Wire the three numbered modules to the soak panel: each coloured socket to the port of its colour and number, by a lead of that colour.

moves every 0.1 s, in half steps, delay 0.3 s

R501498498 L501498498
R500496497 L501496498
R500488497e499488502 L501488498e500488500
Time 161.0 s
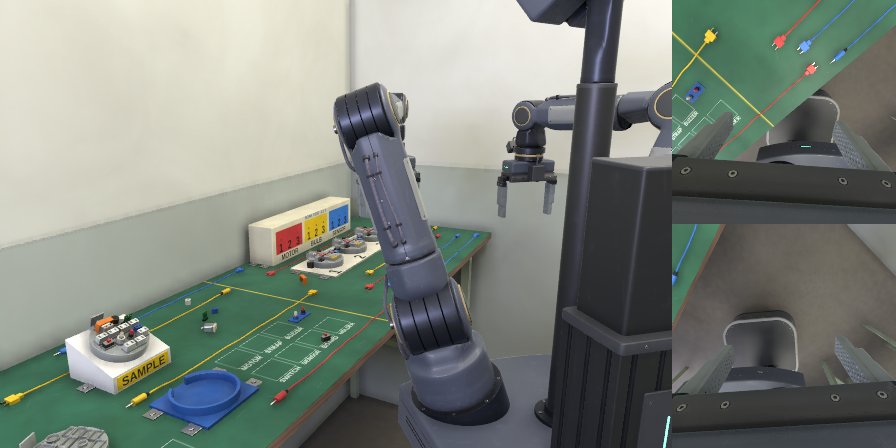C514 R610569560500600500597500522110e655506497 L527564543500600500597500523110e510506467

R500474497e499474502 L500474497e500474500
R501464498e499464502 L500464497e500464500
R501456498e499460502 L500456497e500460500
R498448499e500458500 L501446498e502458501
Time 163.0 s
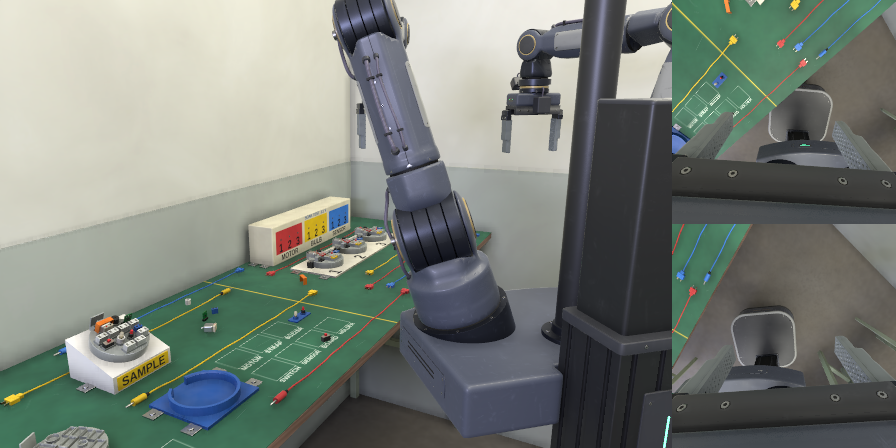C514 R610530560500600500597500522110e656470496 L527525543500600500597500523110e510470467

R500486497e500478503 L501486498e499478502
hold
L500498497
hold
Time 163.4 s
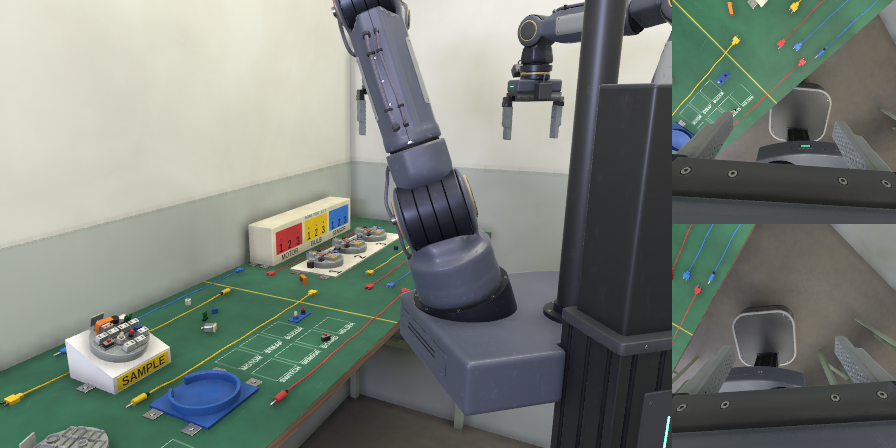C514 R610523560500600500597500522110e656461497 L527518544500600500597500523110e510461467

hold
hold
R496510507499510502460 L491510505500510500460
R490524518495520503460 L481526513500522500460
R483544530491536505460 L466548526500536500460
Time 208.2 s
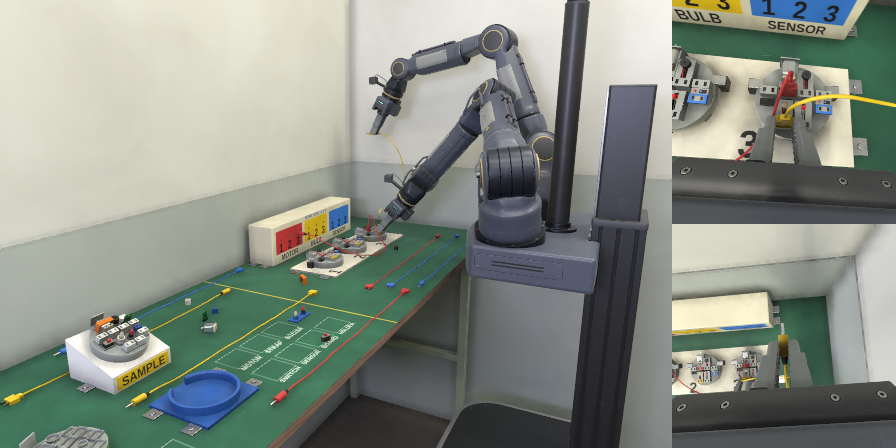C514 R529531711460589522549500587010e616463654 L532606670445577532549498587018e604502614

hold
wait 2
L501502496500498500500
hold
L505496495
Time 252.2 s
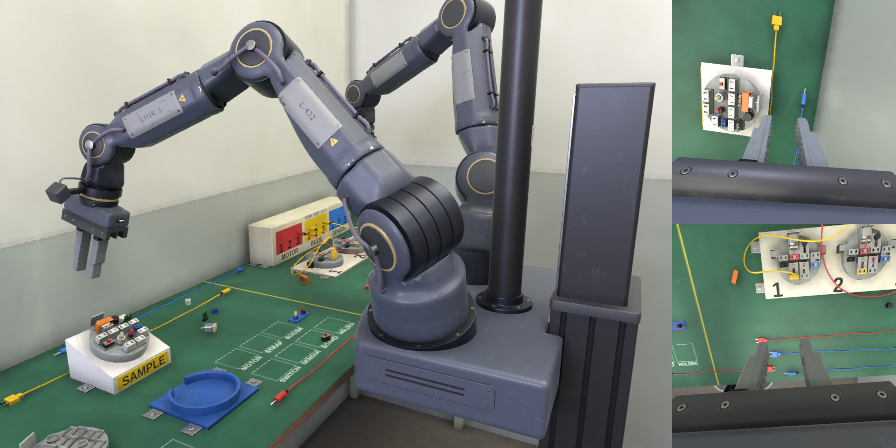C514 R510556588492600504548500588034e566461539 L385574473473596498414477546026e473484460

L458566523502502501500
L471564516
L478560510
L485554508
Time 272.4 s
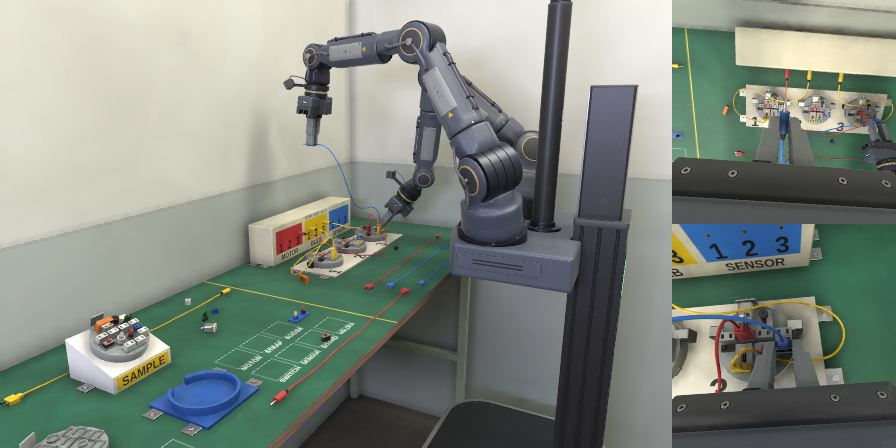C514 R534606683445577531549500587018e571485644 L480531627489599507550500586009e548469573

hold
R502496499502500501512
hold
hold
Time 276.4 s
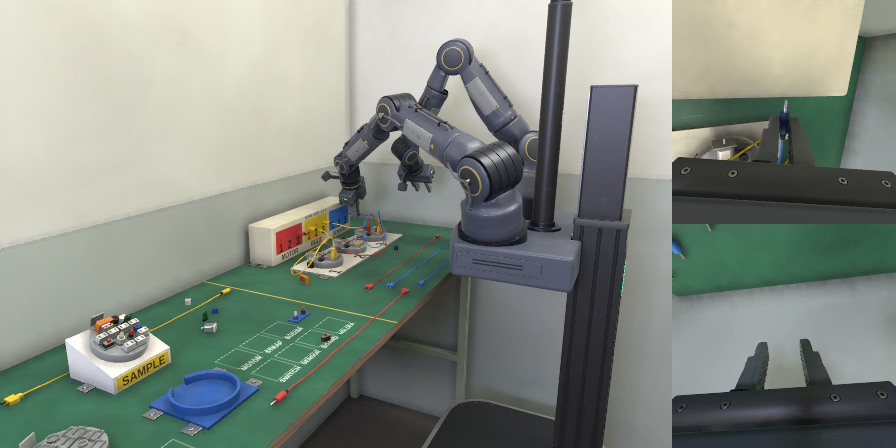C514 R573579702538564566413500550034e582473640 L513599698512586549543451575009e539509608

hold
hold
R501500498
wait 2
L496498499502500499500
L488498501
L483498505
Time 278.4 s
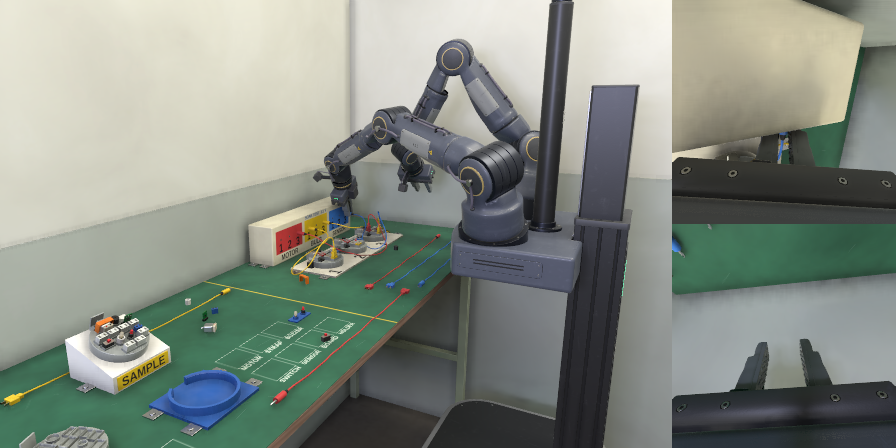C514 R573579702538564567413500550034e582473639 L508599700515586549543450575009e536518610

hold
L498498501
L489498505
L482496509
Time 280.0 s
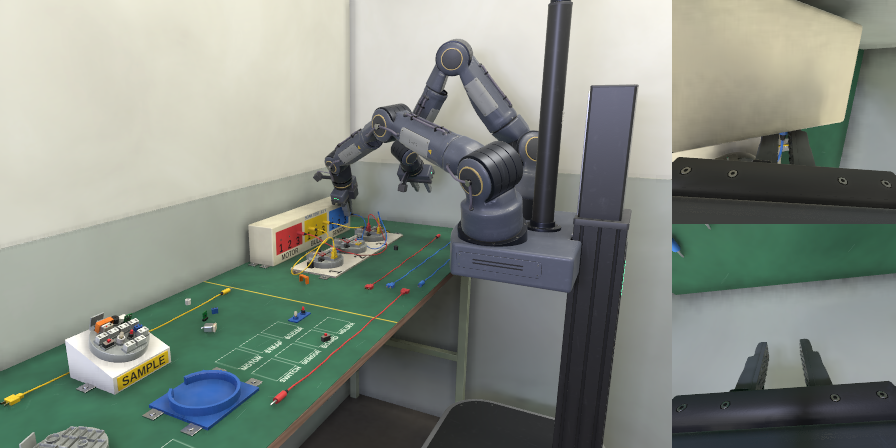C514 R573579702538564567413500550034e582473639 L507599700514586550543449575009e536516609

L475494513
L475496513
L478498512
L488500508
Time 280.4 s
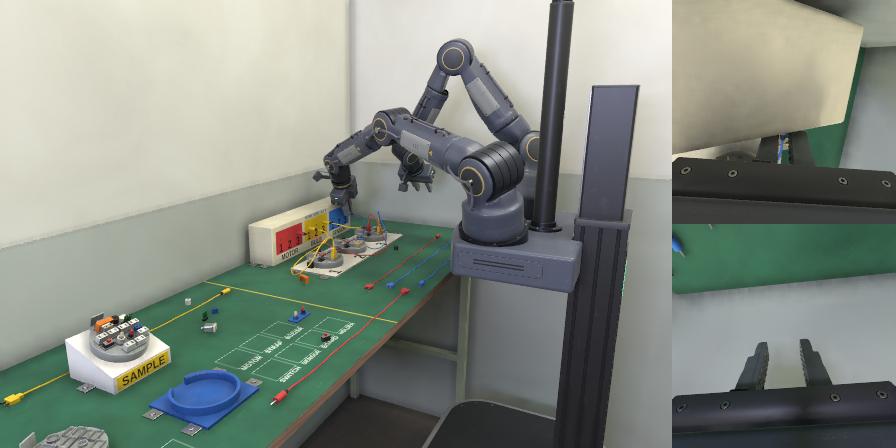C514 R573579702538564567413500550034e582473639 L507599700516586548543450575009e536519610

L498500501
L500500500
hold
hold
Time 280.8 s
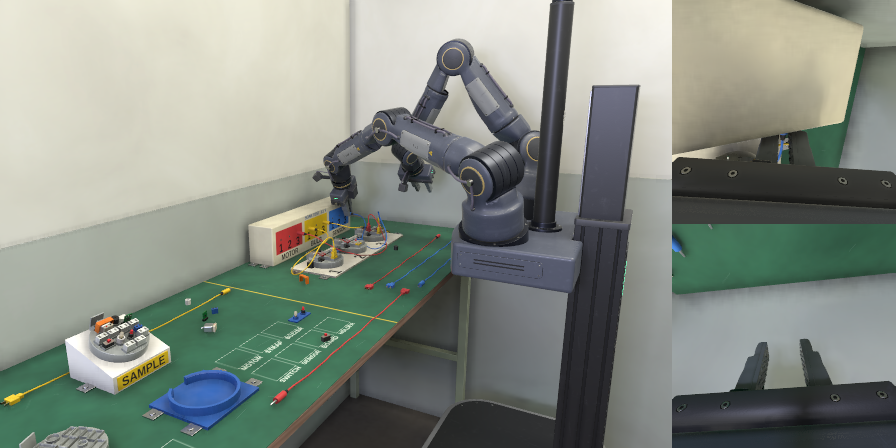C514 R573579702538564567413500550034e582473639 L507599700515586549543450575009e536519610

L498498501501498504512
hold
hold
hold
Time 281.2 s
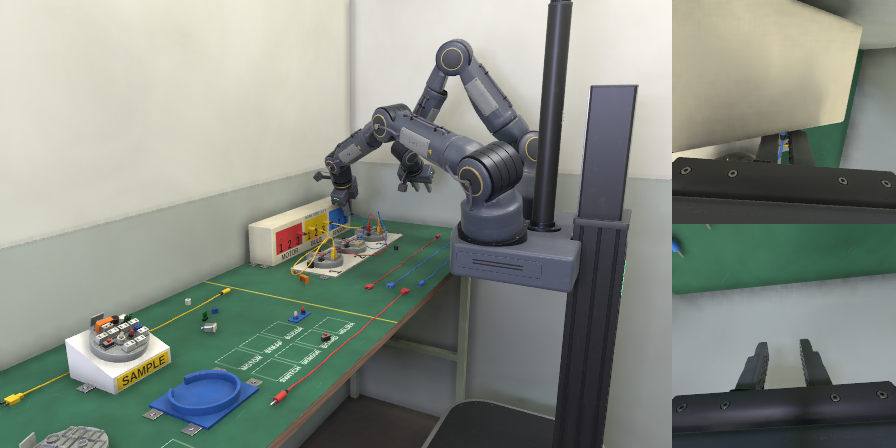C514 R573579702538564567413500550034e582473639 L507599700514586550543450575009e536516609

hold
hold
L503496497
L502488493
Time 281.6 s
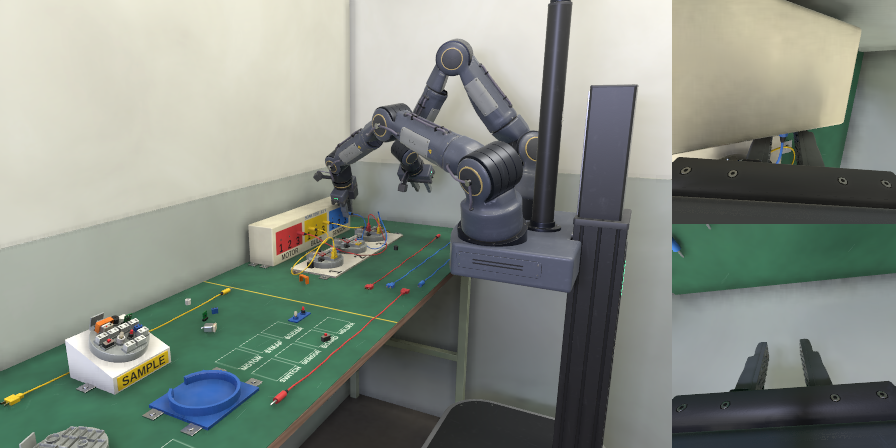C514 R573579702538564567413500550034e582473639 L507599700513586550543450575021e536516609

L503474487
L502454479
L503442472
L502460479
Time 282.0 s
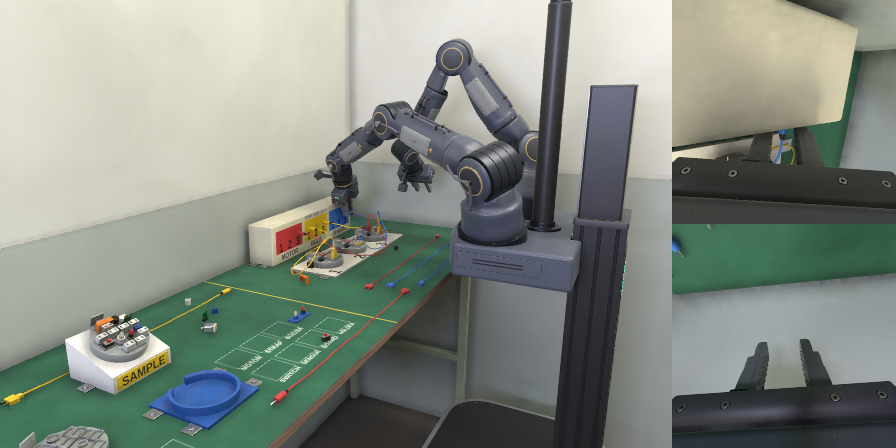C514 R573579702538564567413500550034e582473639 L507598700512586550543450575021e536515609

Le493494491
L501498496498498501504e485504492
L496486472496492501500e494474479
L494468440494484502500
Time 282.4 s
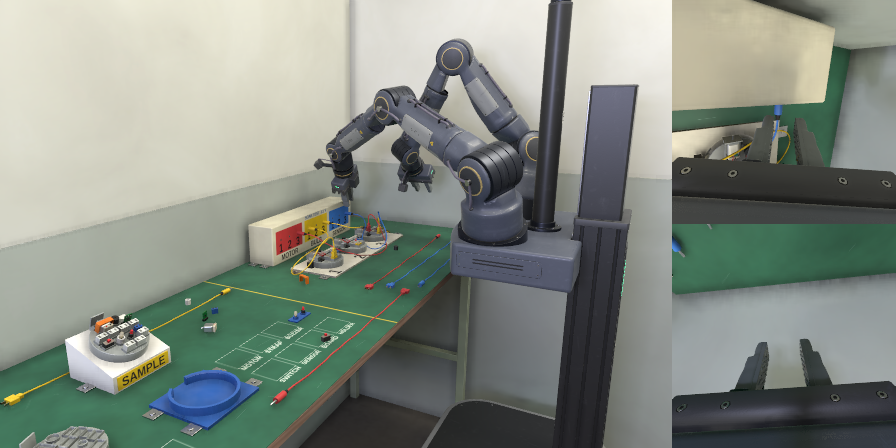C514 R573579702538564567413500550034e582473639 L508588695512586550543450575021e537505605

L489470408490472503500
L484484384485462504500
L482494376481458505500
L481494372481456505500
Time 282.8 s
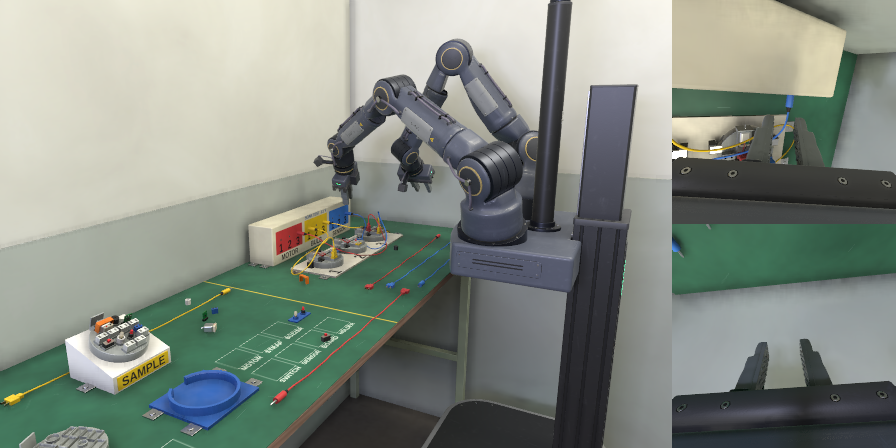C514 R573579702538564567413500550034e582473639 L506584687507587548537453580025e536498600

L483496370481456505500
L483496372481458505500
L483496370481456505500
L483494372481456505500
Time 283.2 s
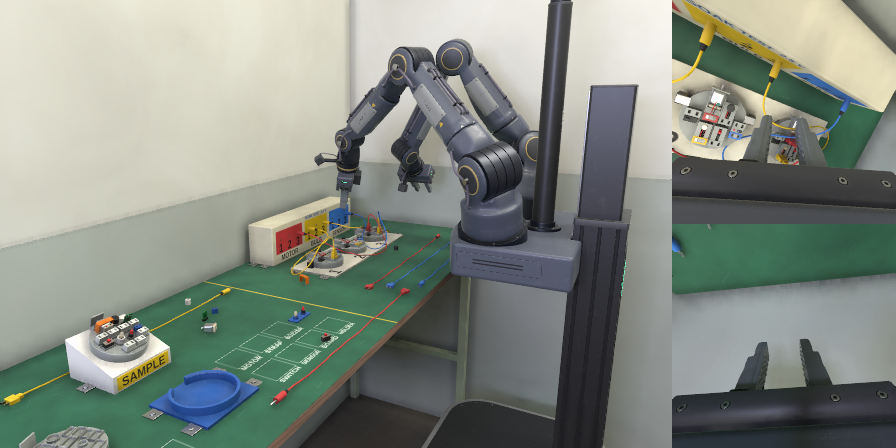C514 R573579702538564567413500550034e582473639 L502583660490593536511465593025e545481591

L482494368481456505500
R501500498 L484494367481456505500
R494500487 L485494369481456505500
R486498471 L485492369481456505500
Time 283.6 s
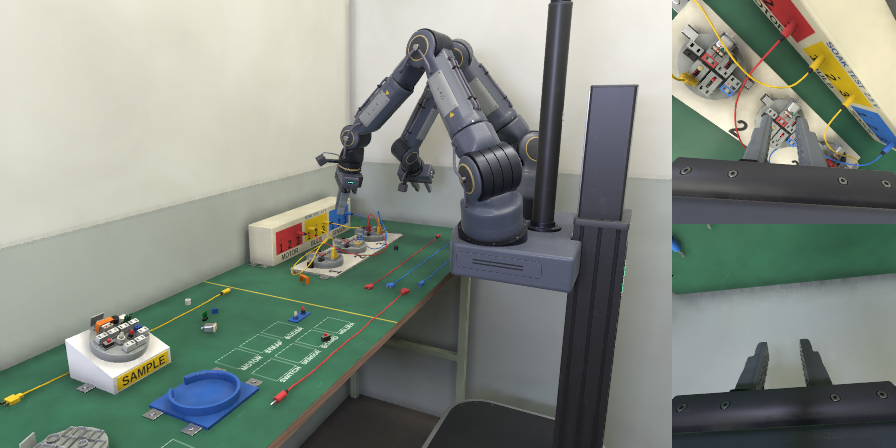C514 R573579702538564567413500550034e582473639 L498582632478596518480478595025e556473587

R469498442 L485492369481456505500
R456498415 L487494371481456505500
R445498399 L486494369479456506500
R445498397 L486492369479456506500
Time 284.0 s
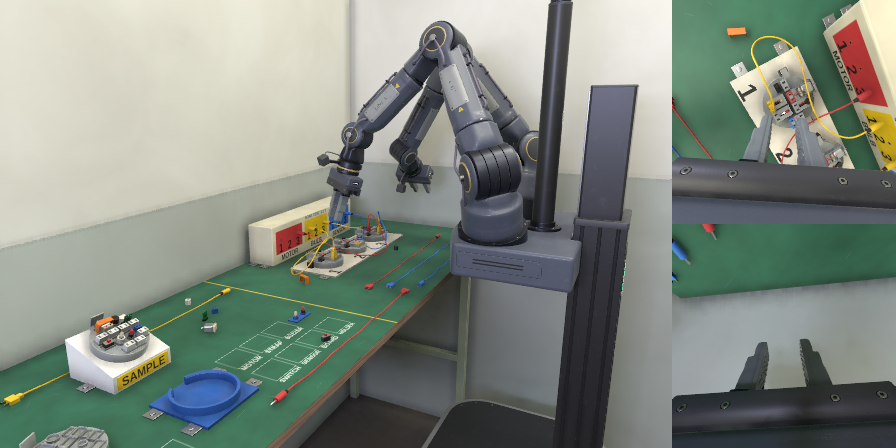C514 R570579698538564567413500550034e581473638 L495581604472596497451488586025e563469586

R457500421 L489492377481458505500
R472500445 L491492384483460505500
R486500473 L494492410487470504500
L497494437490480503500
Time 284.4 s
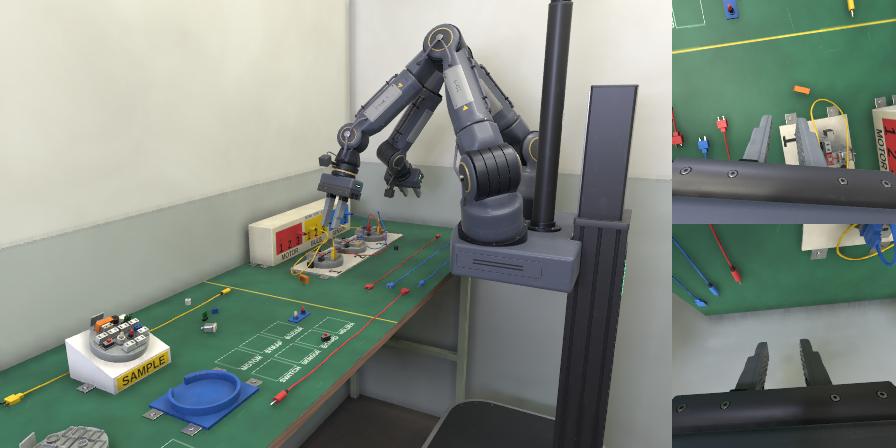C514 R558579676538564567413500549034e579475628 L492580575473593474425497566025e565471589

L499496467494490502500
L501498489
hold
R502498499
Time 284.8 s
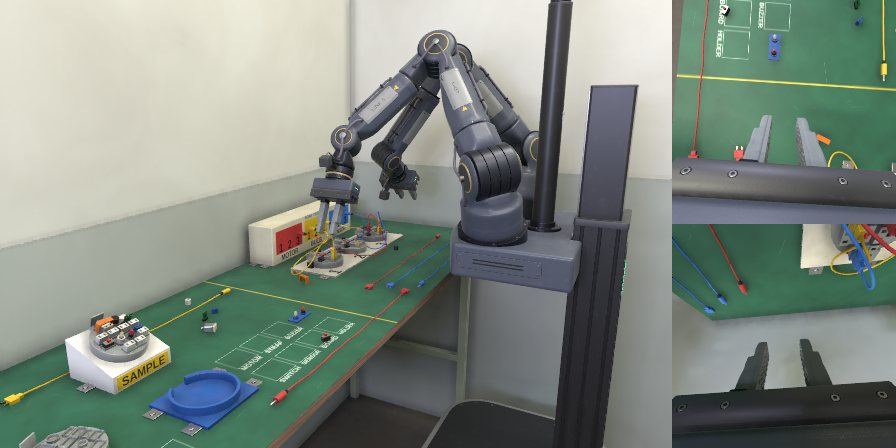C514 R555579671538564567413500550034e577477625 L491579558478590461413500550025e562474592

hold
hold
hold
R502498501
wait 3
B499501500
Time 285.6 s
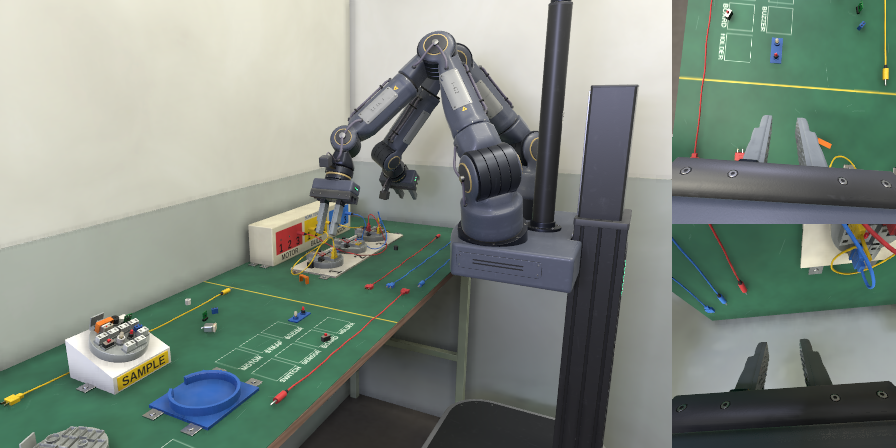C514 R555579672538564567413500550034e577476625 L491579557478589461413500550025e562475593

B497506500
L502498499 B494514500
B491523500
B487531501
B484538501
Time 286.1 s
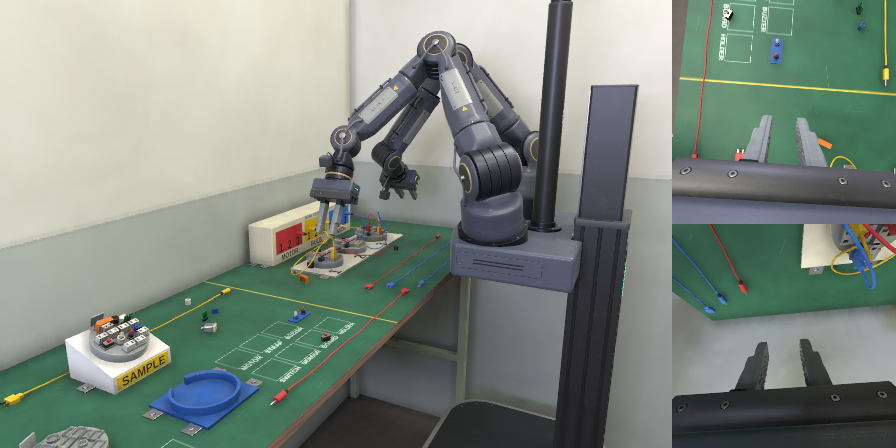C514 R556579671538564567413500550034e577476624 L491578557478589461413500550025e562475592

B481544501
B479550501
B477555501
B475559501
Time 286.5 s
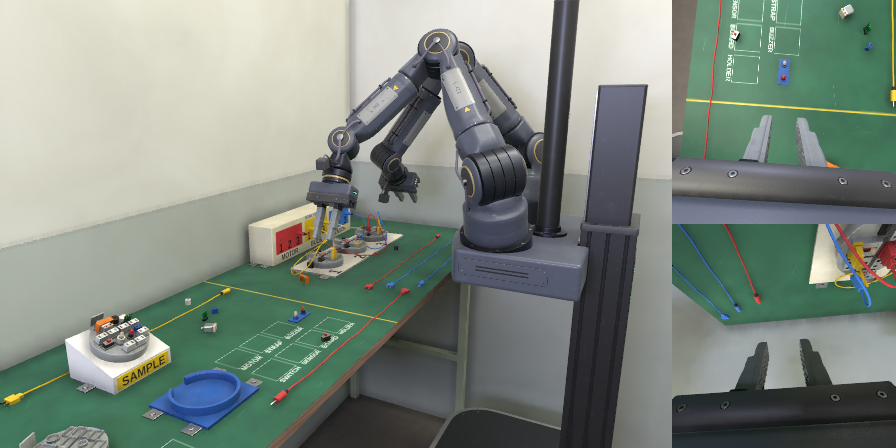C514 R554579657538564567413500549034e576476610 L489578543478589461413500550025e560475578

B474562501
B473563501
B473563501
B474562501
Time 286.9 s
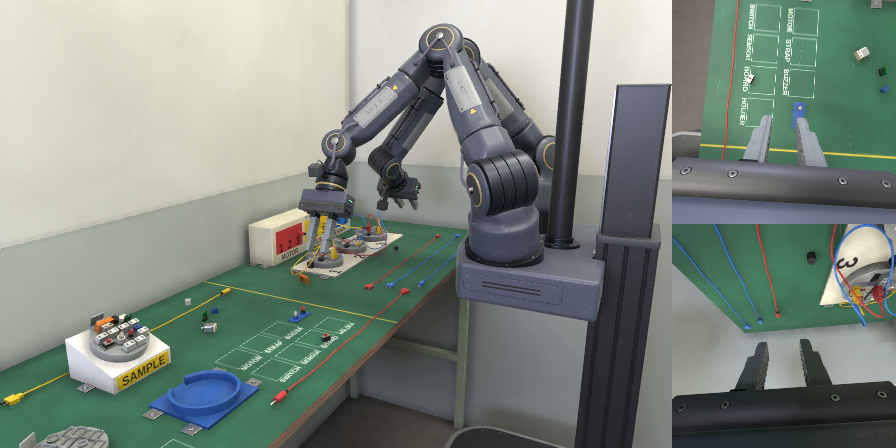C514 R550579631538564567413500549034e572476585 L486578517478589461413500549025e557475552

B475560501
B476557501
B477554501
B479550500
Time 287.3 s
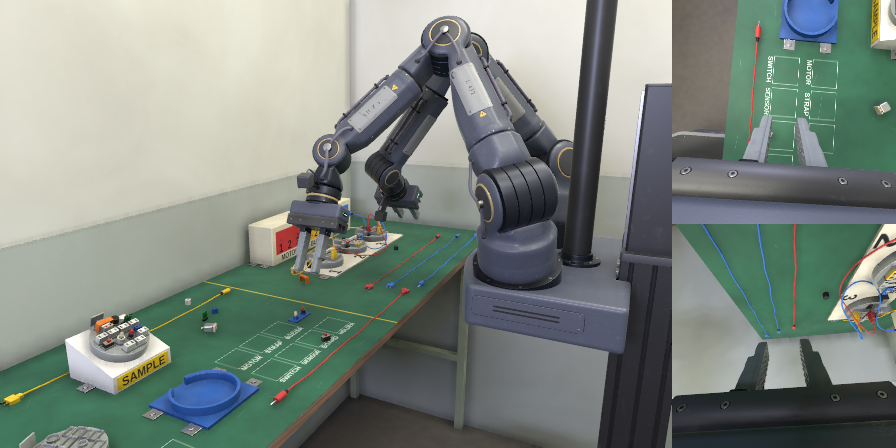C514 R547579600537564567413500549034e569476554 L482578486478589461413500549025e553475522

B481543500
B484537501
B487530501
B491522500
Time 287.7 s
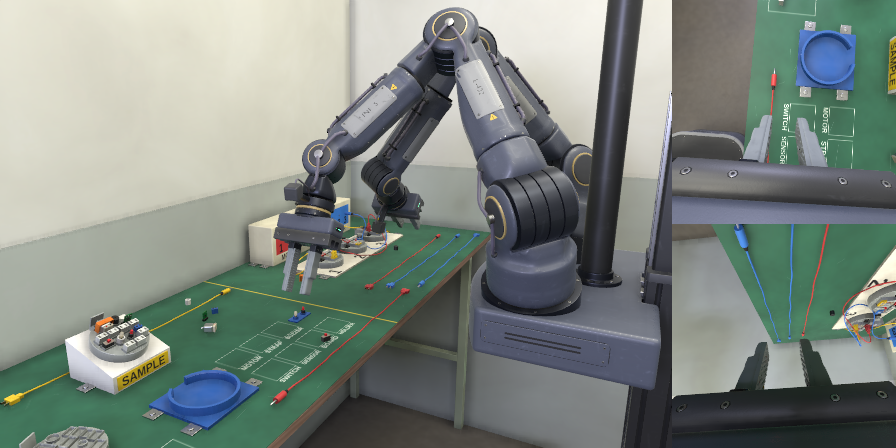C514 R543578574537564567413500549034e566476529 L479579460478589461413500549025e550475496

B494514500
hold
hold
hold
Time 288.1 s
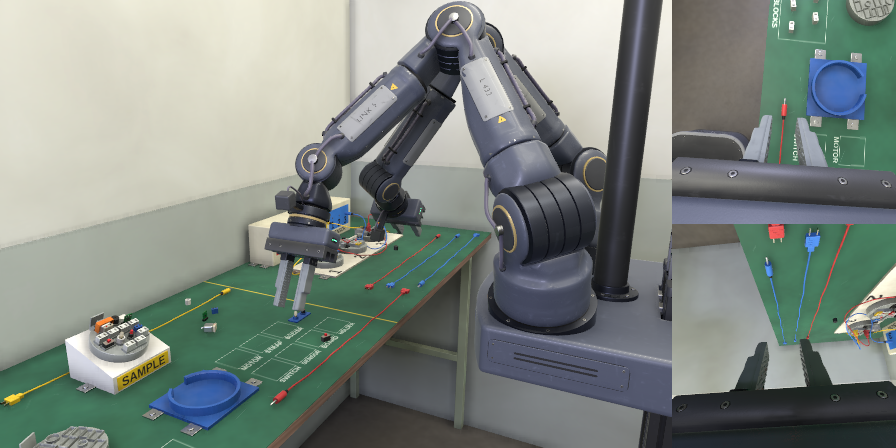C514 R542578560537564567413500549034e564476514 L478579445478589461413500549025e549475482

hold
hold
hold
hold
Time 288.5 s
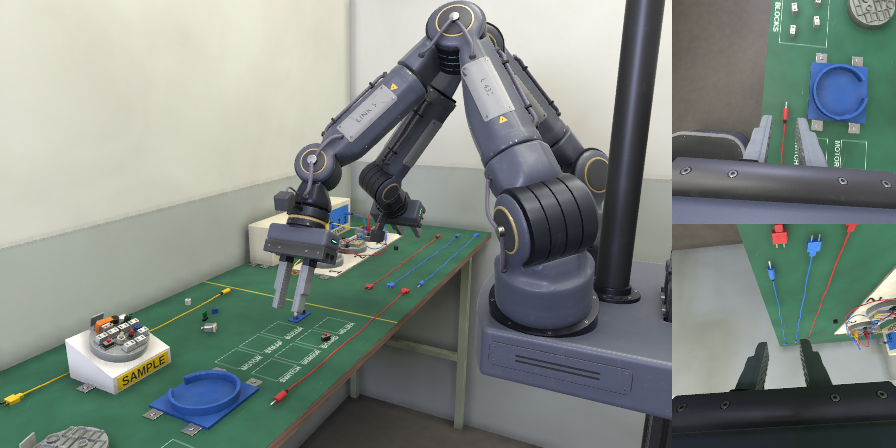C514 R542579559537564567413500549034e564476513 L478578444478589460413500549025e549475480

R499516498 L499516498
R495538495 L495538495
R490566494 L490568494
R488586493 L488590493e431548514
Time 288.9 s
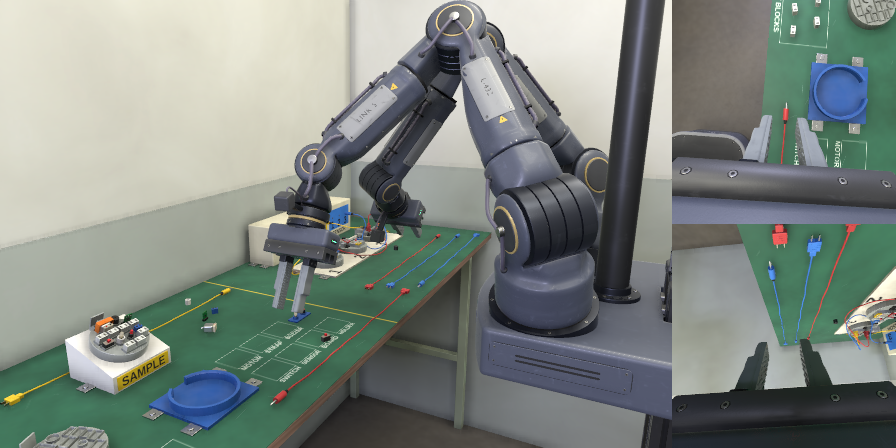C514 R542579558537564567413500549034e564476512 L478579444478589460413500549025e549475480

R490590492 L488594493e428550509
R494584491 L493584496
R499562496 L498562499
R500538500 L502536499
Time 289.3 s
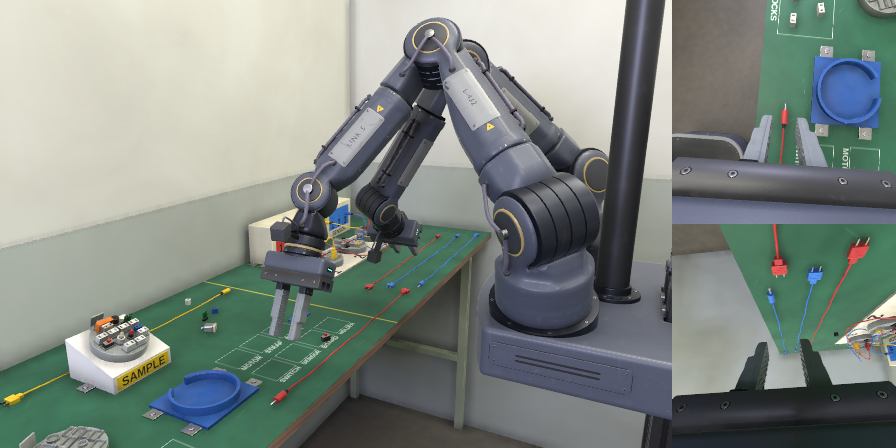C514 R539592557537564567413500549034e555486510 L476593443478589460413501549025e538482483

R502516499 L504514499
hold
hold
hold
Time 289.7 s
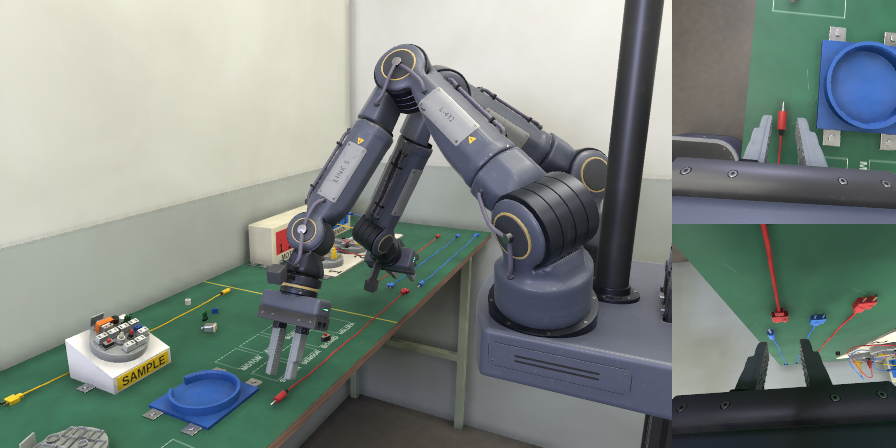C514 R538605556537564567413500549034e548497509 L474606442478589460413501549025e529491485

R502508501 L502510499
R504520501498502501500 L502520499
R504528501 L499526498
R502530501 L501528498
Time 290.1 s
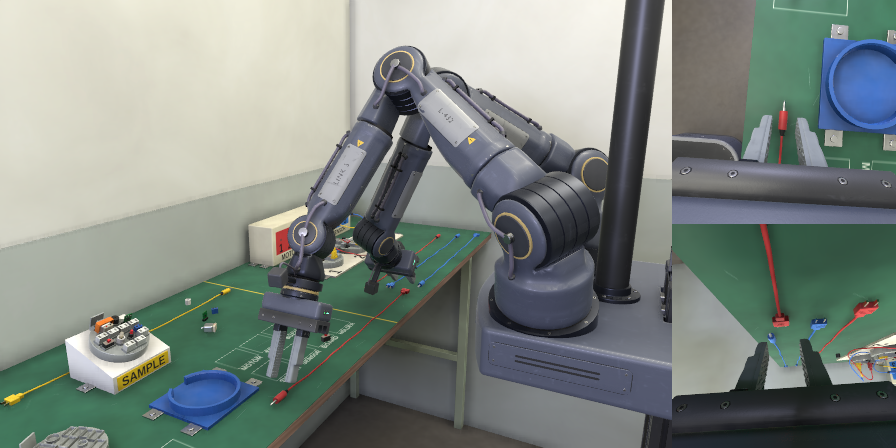C514 R538607556537564567413500549034e547497509 L474608442478589461413500549025e528491485

R502524501 L502522499
R502514499 L502514501
L502506499
hold
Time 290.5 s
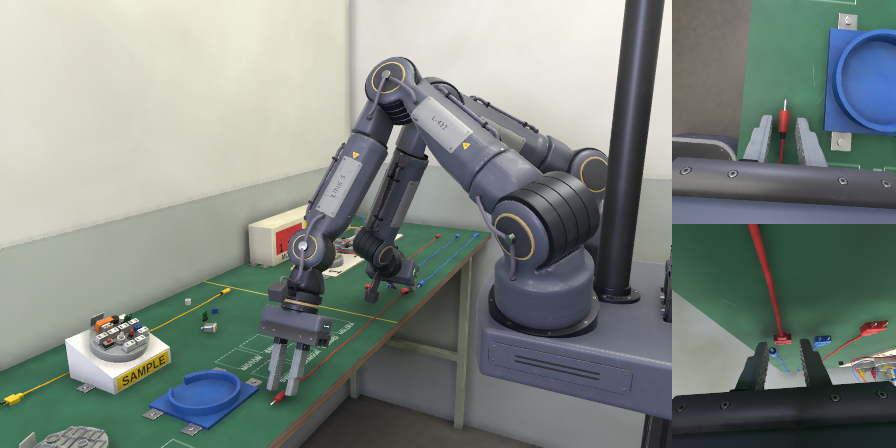C514 R539612557538565566413500549034e545502509 L474613441478589460413500549025e525496486

hold
R502502499500500500466 L502500499500500500475
hold
hold
hold
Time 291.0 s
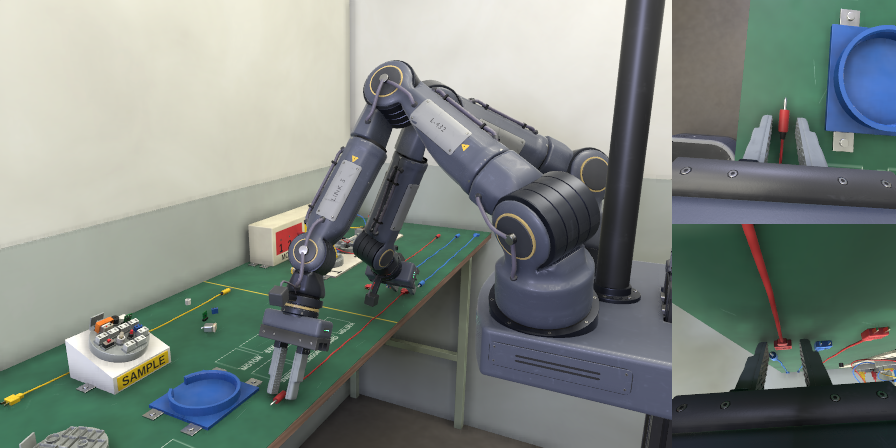C514 R539614557538564567413500549034e544503509 L474615442478589461413500549025e524497487

hold
hold
hold
hold
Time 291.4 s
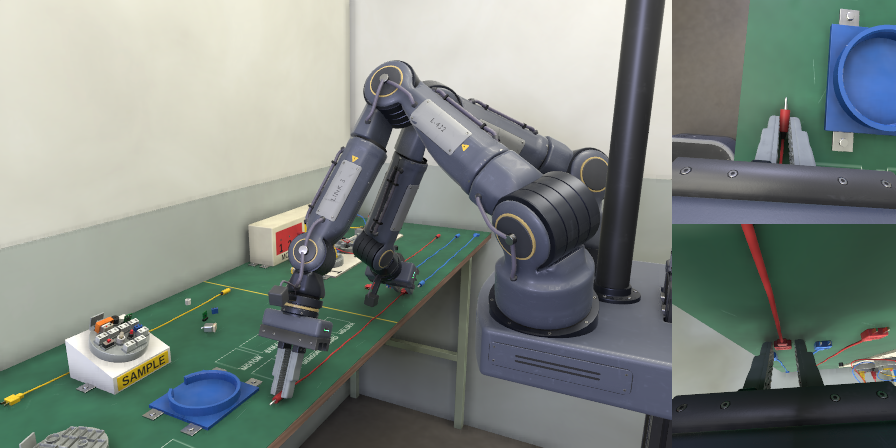C514 R539614557538564567413500549019e544503509 L474615442478589461413500549009e525497487

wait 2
R502488499 L502488499
R499470498 L504470501
R499444496 L505442503e527454485
R501426496500502500500 L506424507
R501416496499504504500 L507416511500504500500
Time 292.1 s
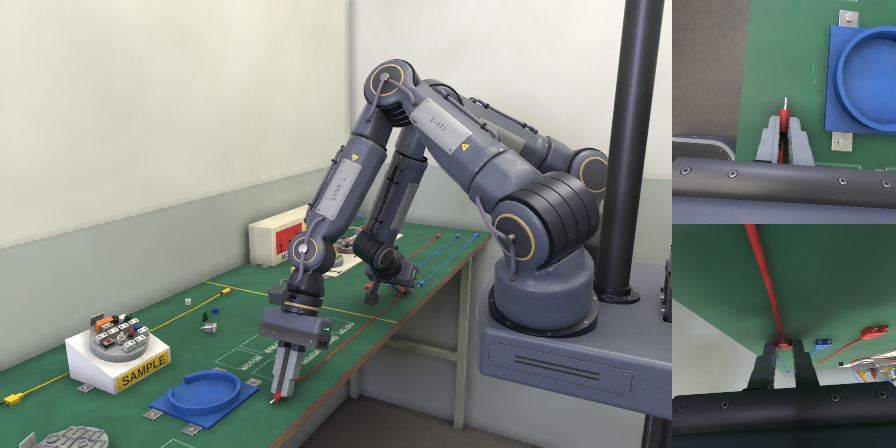C514 R539613556538564567413500549018e544503509 L474614442478589461413500549009e525497487

R502422499497508511500 L507420517500512500500
R506434507492518525500 L505426528500524500500
R509448512489528536500 L508436539498536501500
R511456518488536547500 L508444547498544501500
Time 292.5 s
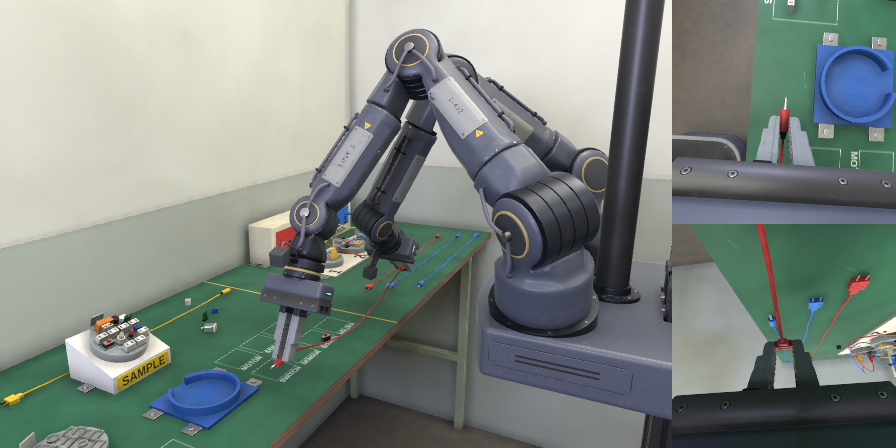C514 R538597556537566565414498551018e551491510 L475597444477589462414500551009e533485483

R512462522487540551500 L508450552500550500500
R511468524485540554500 L508456552500552500500
R511476524485538554500 L508462552501550502500
R511482526485538554500 L508470552501550502500
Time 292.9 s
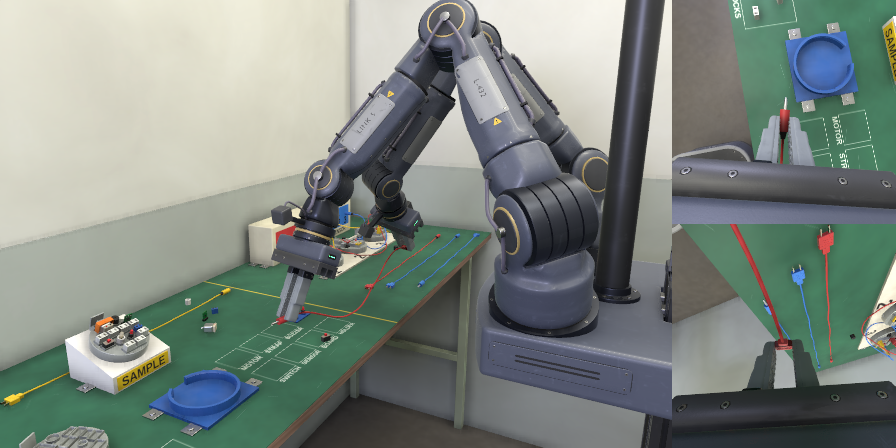C514 R540586559528581552431480569018e565476518 L476584453467589469432500573009e546474478

R511488526487538551500 L506478548500550500500
R510490528487538551500 L506482546500550500500
R509490527488534547500 L507484542502544499500
R507492519491526536500 L506488531502534499500
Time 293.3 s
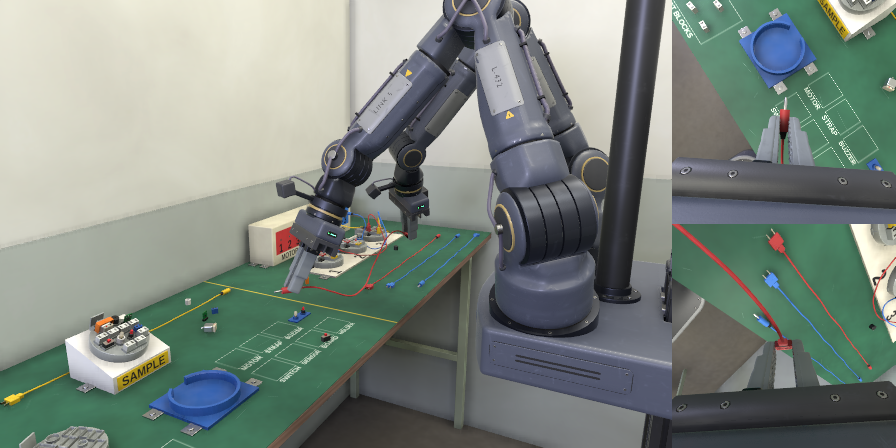C514 R542581564506593536465468588018e582465528 L478577464457589484464500593009e554466468

R505494511494518524500 L505492517500522500500
R503496505 L502496508500510500500
hold
R502498499500500500500
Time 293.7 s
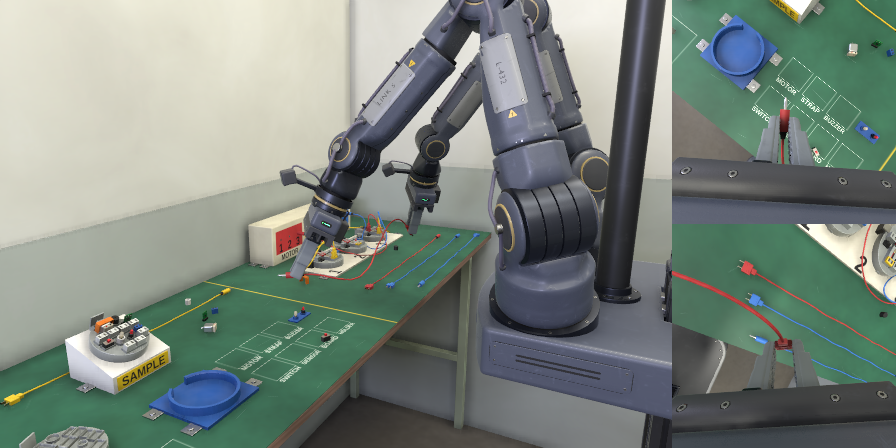C514 R543580569484594530497470595018e594461533 L479574472455589497494500600009e554462459

hold
hold
hold
hold
L501500498
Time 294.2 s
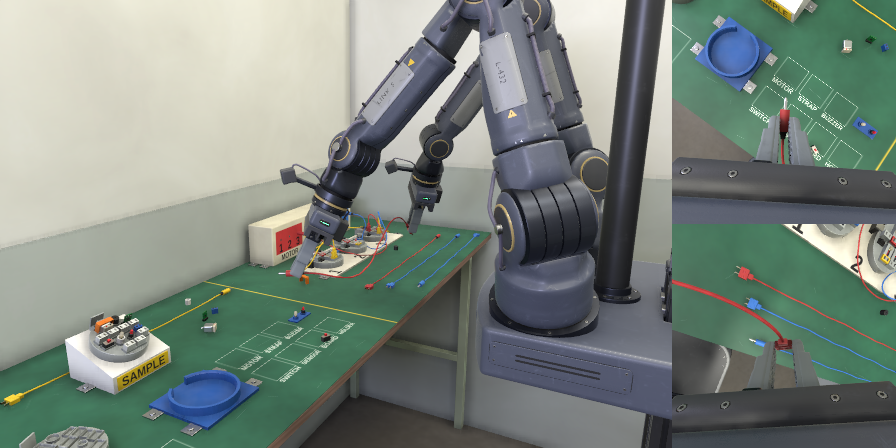C514 R544579570482594529500470595018e596460534 L479574473455589498496500600009e554461458

hold
L501498498500502500500
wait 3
B501497500
B503490500
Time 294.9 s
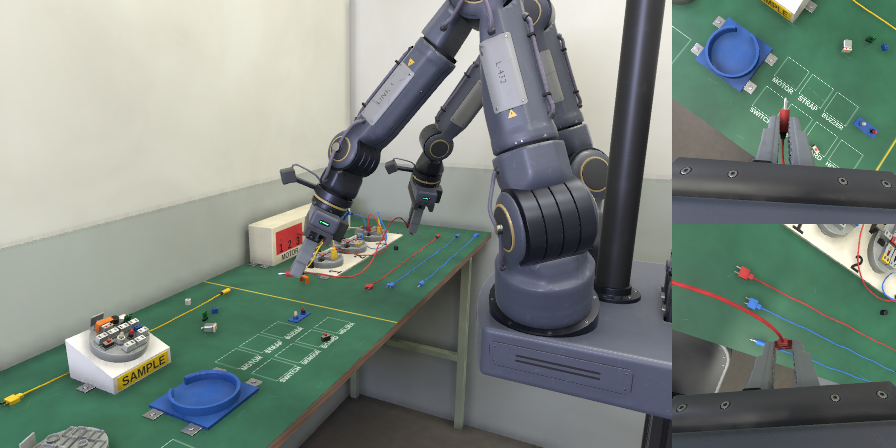C514 R544579570482594529500470595018e595460534 L479574472455589499497500600009e553461457

B506480500
B509472500
B511464500
B513456501
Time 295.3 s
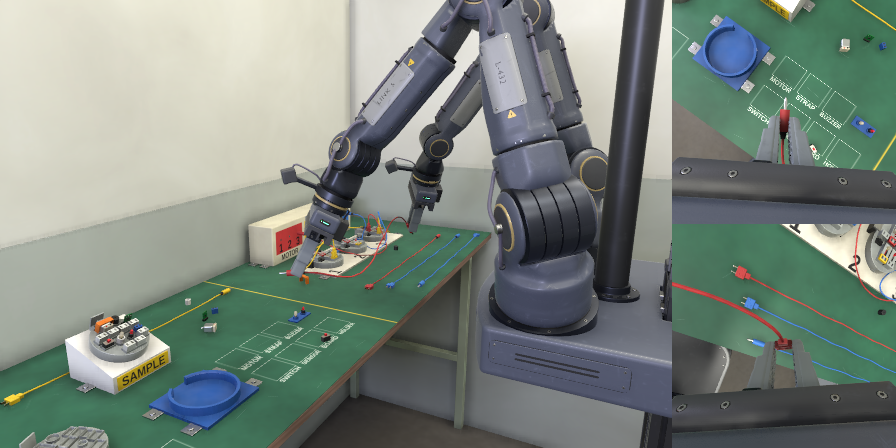C514 R544579572482594530500470595018e596460536 L479574475455589499497499600009e554461459

R502500501 B515451501
B517446500
B518441500
B519436500
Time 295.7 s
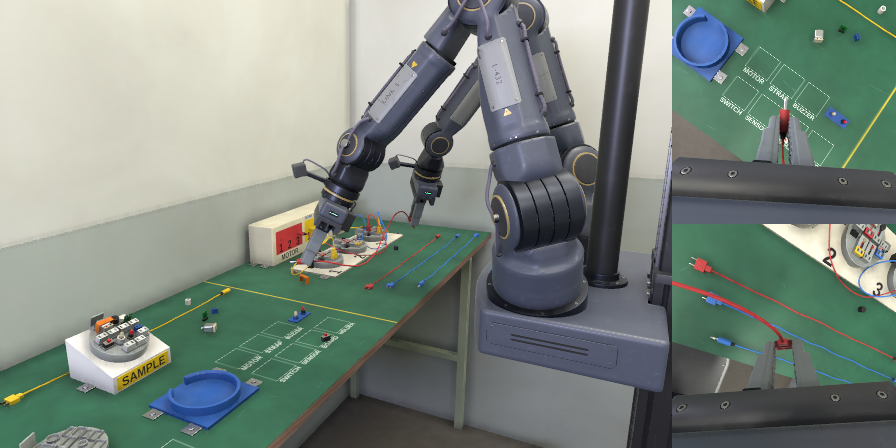C514 R548579590482594529499470595018e599460551 L483574492455589499497500600009e557461475

B519436500
B520434501
B520434501
B520435500
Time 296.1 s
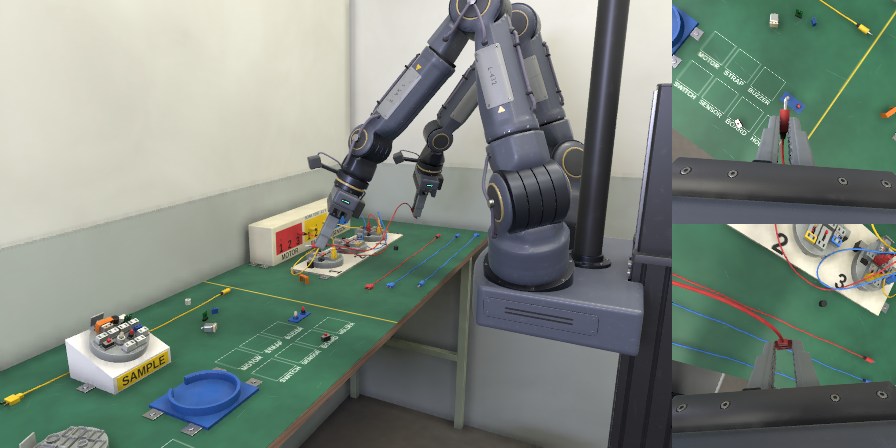C514 R554579617482594529499470595018e605460577 L489574519455589499497500600009e563461501

B519437500
B518441500
B516446500
L501500496 B515452500
